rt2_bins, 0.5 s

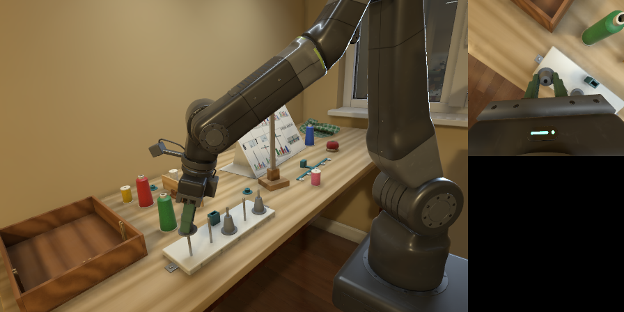R 402 331 104, 21 19 -96, 65 -76 0, 27. Base. Camera -32 606 419, 67 -66 -33, -72 -69 -7

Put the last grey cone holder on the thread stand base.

0 128 128 94 128 128 128 255 128 128 128
